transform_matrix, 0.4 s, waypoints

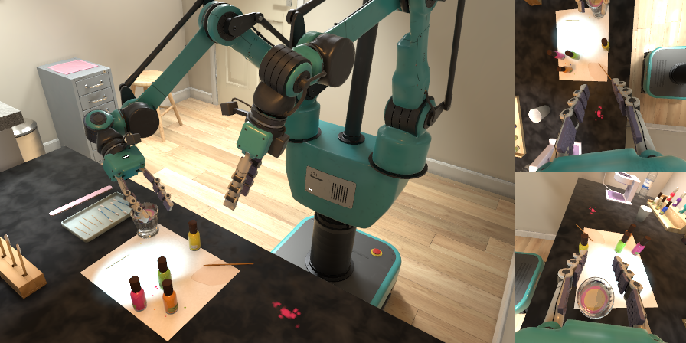R 658 -181 99, 13 85 -50, 99 -14 3, 51. L 617 34 210, 15 -27 -95, -97 -22 -9, 46. Camera 1088 420 644, -68 -50 -54, -59 81 1
right matrix: 0.046 0.990 0.133 0.658 0.501 -0.138 0.854 -0.181 0.864 0.028 -0.503 0.099; gripper: 0.051
left matrix: 0.186 -0.971 0.150 0.617 -0.936 -0.221 -0.272 0.034 0.298 -0.090 -0.950 0.210; gripper: 0.046

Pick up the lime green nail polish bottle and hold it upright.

right matrix: 0.013 1.000 0.022 0.741 0.499 -0.026 0.866 -0.122 0.866 0.000 -0.500 0.065; gripper: 0.045
left matrix: 0.042 -0.999 0.009 0.690 -0.999 -0.043 -0.027 -0.029 0.028 -0.008 -1.000 0.211; gripper: 0.035
